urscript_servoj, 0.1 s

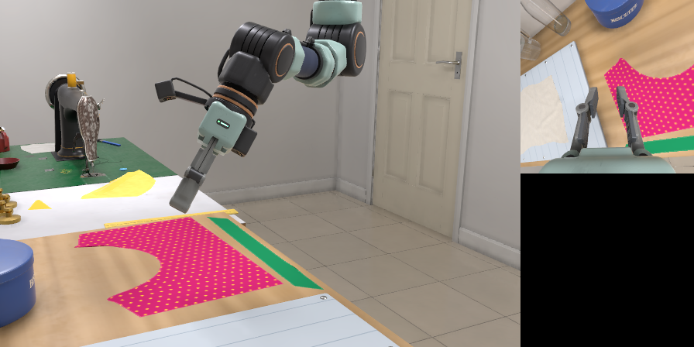R joints -1 -7 105 -16 -66 63, 419 -49 138, 52 -24 -82, -76 -56 -32, 31. Torso joints 467. Base. Camera 1035 395 357, -86 -46 -24, -47 88 0
servoj([-0.0234, -0.1274, 1.8299, -0.2810, -1.1542, 1.0930])
rq_move(172)
set_torso([0.467])
set_base([0.000, 0.000, 0.0000])

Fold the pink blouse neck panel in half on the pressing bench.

servoj([-0.0693, -0.0587, 1.6453, -0.3947, -1.0742, 0.8853])
set_base([0.000, 0.000, -0.0001])
